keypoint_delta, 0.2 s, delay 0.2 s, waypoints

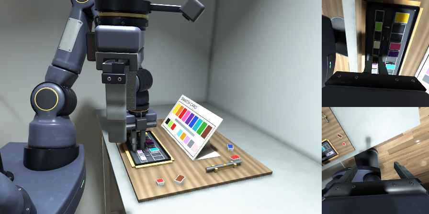R -48 118 317, 0 100 0, 1 0 -100, 110. L -62 372 705, 0 100 0, 94 0 34, 15. Base. Camera 406, 1 31 95, 100 -4 0

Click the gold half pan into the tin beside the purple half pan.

R500500500 L499511500486501495514500505 B500500500
